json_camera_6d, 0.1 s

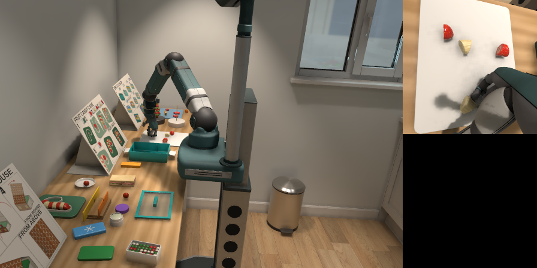R -314 -12 2032, -48 57 67, 53 79 -30, 48, tips 19 -4 124, 17 73 108, 6 44 75. Base. Camera 1621, 6 -93 -36
{"arm": {"position": [-0.314, -0.012, 2.032], "rotation": [0.696, -0.214, 0.685, 0.534, 0.792, -0.295], "gripper": 0.048, "thumb": [0.019, -0.004, 0.124], "index": [0.017, 0.073, 0.108], "middle": [0.006, 0.044, 0.075]}, "base": [0.000, 0.000, 0.000]}

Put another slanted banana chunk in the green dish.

{"arm": {"position": [-0.314, -0.010, 2.032], "rotation": [0.696, -0.214, 0.685, 0.534, 0.792, -0.295], "gripper": 0.050, "thumb": [0.020, -0.006, 0.124], "index": [0.016, 0.074, 0.107], "middle": [0.006, 0.044, 0.075]}, "base": [0.000, 0.000, 0.000]}
